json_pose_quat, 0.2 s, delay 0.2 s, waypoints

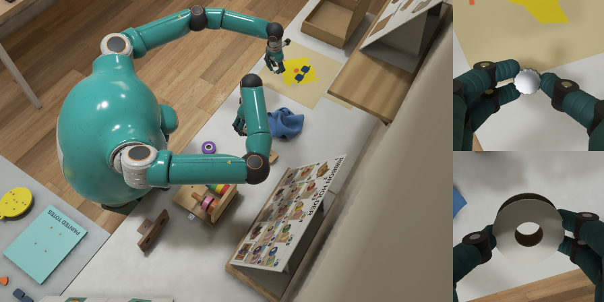R 449 -57 157, 0 -3 -100, -93 -37 1, 41, tips 0 -31 145, 12 28 147, -12 26 146. L 679 234 111, 19 8 -98, 33 -94 -1, 15, tips 0 18 145, 12 -15 145, -12 -14 145. Base. Camera 124 -777 1298, 16 48 -86, 96 -29 2
{"right": {"position": [0.449, -0.057, 0.157], "rotation": [0.013, 0.827, -0.562, 0.011], "gripper": 0.041, "thumb": [0.000, -0.031, 0.145], "index": [0.012, 0.028, 0.147], "middle": [-0.012, 0.026, 0.146]}, "left": {"position": [0.679, 0.234, 0.111], "rotation": [0.022, -0.980, -0.168, -0.101], "gripper": 0.015, "thumb": [0.000, 0.018, 0.145], "index": [0.012, -0.015, 0.145], "middle": [-0.012, -0.014, 0.145]}, "base": [0.000, 0.000, 0.000]}

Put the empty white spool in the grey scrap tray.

{"right": {"position": [0.403, -0.167, 0.196], "rotation": [0.037, 0.804, -0.593, 0.015], "gripper": 0.027, "thumb": [0.000, -0.016, 0.141], "index": [0.012, 0.013, 0.142], "middle": [-0.012, 0.014, 0.143]}, "left": {"position": [0.679, 0.234, 0.112], "rotation": [0.019, -0.980, -0.169, -0.102], "gripper": 0.001, "thumb": [0.000, 0.005, 0.139], "index": [0.012, -0.004, 0.141], "middle": [-0.012, -0.005, 0.142]}}
